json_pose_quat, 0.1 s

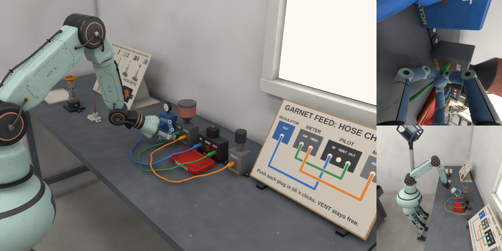R 599 81 887, 82 -29 -49, 27 -57 78, 0, tips 0 -8 134, -3 -1 120, -8 6 134. Base. Camera -89 -1036 1533, 51 75 -42, 83 -56 0
{"arm": {"position": [0.599, 0.081, 0.887], "rotation": [0.332, 0.800, 0.327, 0.377], "gripper": 0.000, "thumb": [0.000, -0.008, 0.134], "index": [-0.003, -0.001, 0.120], "middle": [-0.008, 0.006, 0.134]}, "base": [0.000, 0.000, 0.000]}

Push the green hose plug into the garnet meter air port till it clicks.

{"arm": {"rotation": [0.333, 0.800, 0.326, 0.379], "gripper": 0.011, "thumb": [0.000, -0.017, 0.133], "index": [0.015, 0.009, 0.133], "middle": [-0.016, 0.009, 0.133]}}
